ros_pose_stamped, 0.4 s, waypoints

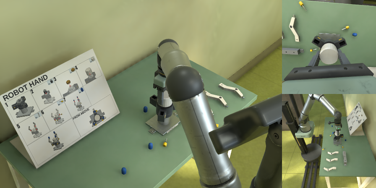R 499 -248 145, 0 0 -100, -15 99 0, 57. Base. Camera -166 577 1073, 53 -54 -65, -72 -70 0
pose: {position: {x: 0.4993, y: -0.2481, z: 0.1450}, orientation: {x: -0.076, y: 0.997, z: 0.000, w: 0.000}}
gripper: {position: 0.0568}
base: {forward: 0.0000, left: 0.0000, turn_left: 0.000}

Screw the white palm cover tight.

pose: {position: {x: 0.4992, y: -0.2482, z: 0.1445}, orientation: {x: -0.089, y: 0.996, z: 0.000, w: 0.000}}
gripper: {position: 0.0718}
base: {forward: 0.0000, left: -0.0002, turn_left: 0.000}
